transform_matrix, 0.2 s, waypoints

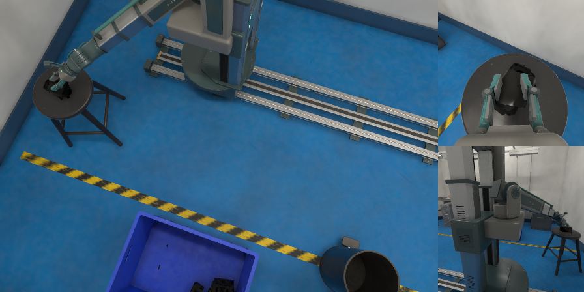R 610 552 527, 68 47 -56, 57 -82 0, 38. Base. Camera -330 910 1807, 9 -24 -97, -94 -33 -1
matrix: 0.460 0.573 0.678 0.610 0.324 -0.819 0.473 0.552 0.827 0.002 -0.562 0.527; gripper: 0.038
base: 0.000 0.000 0.000

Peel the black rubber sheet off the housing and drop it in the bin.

matrix: 0.466 0.573 0.674 0.610 0.326 -0.819 0.472 0.552 0.822 0.000 -0.569 0.526; gripper: 0.028
